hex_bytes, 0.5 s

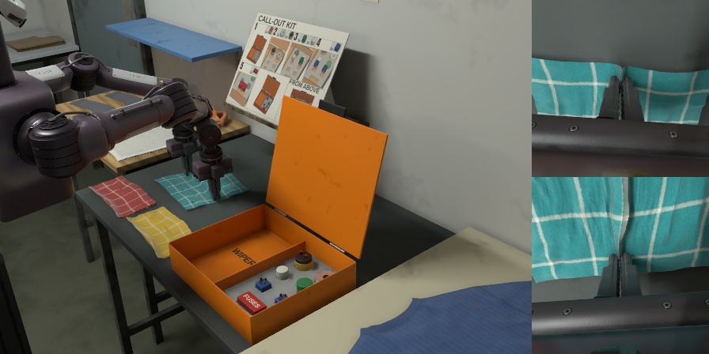R -200 853 1576, 0 100 0, 86 0 50, 2. L -305 853 1754, 0 100 0, 86 0 51, 3. Base. Camera 1646, -2 45 89, 100 6 0

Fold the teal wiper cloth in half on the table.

7D182A6888027FB7E0FFF7C382368C800800800F49800800800
